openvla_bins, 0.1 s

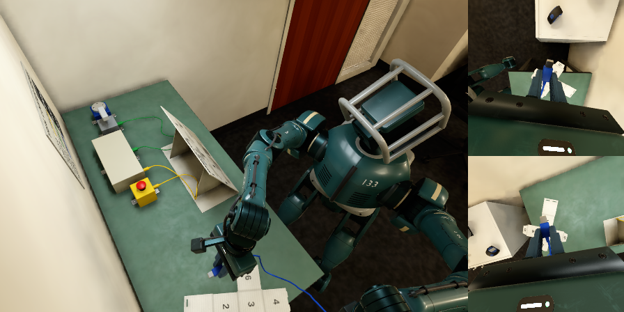R -31 265 654, -30 69 66, -48 -70 53, 16. L 237 392 579, -1 71 70, -92 27 -29, 16. Base. Camera 1089, 6 -62 -79

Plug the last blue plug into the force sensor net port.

128 128 128 128 128 128 1 128 128 128 128 128 128 1 128 122 128
